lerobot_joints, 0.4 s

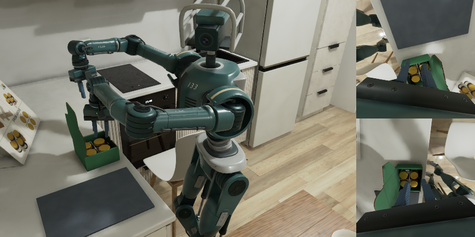R joints 110 49 -98 83 -71 98 -86, 500 -282 265, -5 10 -99, -86 -51 -1, 30. L joints 99 10 -91 84 -84 89 -28, 468 -26 202, 5 -4 -100, 98 -20 6, 30. Torso joints 474. Base. Camera 474 1030 839, -25 -83 -49, -96 29 0
{"right_j1.pos": 110.1, "right_j2.pos": 49.2, "right_j3.pos": -97.8, "right_j4.pos": 83.1, "right_j5.pos": -71.5, "right_j6.pos": 98.2, "right_j7.pos": -85.9, "right_grip.pos": 28, "left_j1.pos": 99.0, "left_j2.pos": 10.2, "left_j3.pos": -90.6, "left_j4.pos": 84.0, "left_j5.pos": -83.6, "left_j6.pos": 88.9, "left_j7.pos": -27.6, "left_grip.pos": 27, "t1.pos": 473.8, "forward.pos": 0.0, "left.pos": 0.0, "turn_left.pos": 0.0}

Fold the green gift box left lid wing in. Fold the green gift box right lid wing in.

{"right_j1.pos": 103.1, "right_j2.pos": 33.1, "right_j3.pos": -97.5, "right_j4.pos": 52.9, "right_j5.pos": -71.8, "right_j6.pos": 95.9, "right_j7.pos": -88.5, "right_grip.pos": 28, "left_j1.pos": 98.7, "left_j2.pos": 9.5, "left_j3.pos": -87.9, "left_j4.pos": 71.1, "left_j5.pos": -80.9, "left_j6.pos": 87.2, "left_j7.pos": -15.8, "left_grip.pos": 27, "t1.pos": 473.8, "forward.pos": 0.0, "left.pos": 0.0, "turn_left.pos": 0.0}
